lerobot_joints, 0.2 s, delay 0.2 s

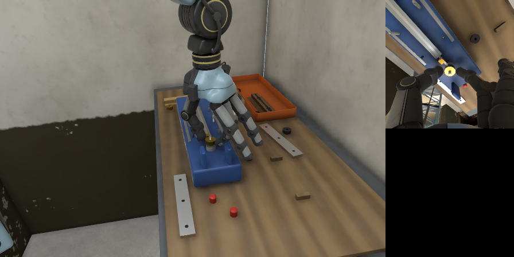R joints 1 28 -11 120 10 33 59, 596 -101 105, 0 0 -100, 20 -98 0, 28, tips 0 -27 175, 30 110 168, 0 25 178, -30 110 168. Torso joints 497. Camera 196 -490 455, 57 65 -50, 72 -69 -7
{"j1.pos": 0.9, "j2.pos": 27.8, "j3.pos": -11.5, "j4.pos": 119.9, "j5.pos": 9.7, "j6.pos": 33.5, "j7.pos": 59.2, "grip.pos": 18, "thumb_x.pos": 0.0, "thumb_y.pos": -26.5, "thumb_z.pos": 175.3, "index_x.pos": 30.3, "index_y.pos": 110.0, "index_z.pos": 168.3, "middle_x.pos": 0.0, "middle_y.pos": 24.6, "middle_z.pos": 178.2, "ring_x.pos": -30.3, "ring_y.pos": 110.4, "ring_z.pos": 168.5, "t1.pos": 497.3}

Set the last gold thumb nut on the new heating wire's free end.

{"j1.pos": 0.2, "j2.pos": 25.5, "j3.pos": -12.2, "j4.pos": 119.4, "j5.pos": 8.9, "j6.pos": 36.3, "j7.pos": 59.9, "grip.pos": 18, "thumb_x.pos": 0.0, "thumb_y.pos": -26.6, "thumb_z.pos": 175.4, "index_x.pos": 30.3, "index_y.pos": 123.8, "index_z.pos": 158.0, "middle_x.pos": 0.0, "middle_y.pos": 24.8, "middle_z.pos": 178.2, "ring_x.pos": -30.3, "ring_y.pos": 123.8, "ring_z.pos": 157.8, "t1.pos": 497.2}
